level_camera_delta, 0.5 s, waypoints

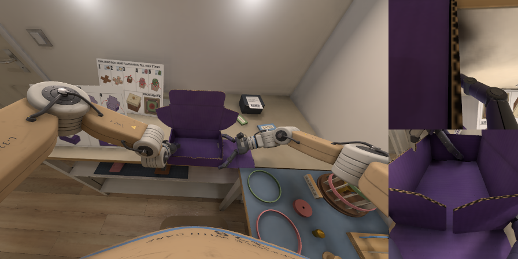R 109 544 343, -91 40 4, 5 0 100, 126, tips 0 -94 132, 0 86 137. L -115 539 371, 5 71 70, -100 2 5, 7, tips 0 11 145, 0 -13 145. Base. Head 0 49. Camera 1364, 0 75 66, 100 0 0

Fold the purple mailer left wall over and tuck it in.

R499500500499499500500t500504502i500492504 L500500500500499500498t500499499i500501499 B500500500
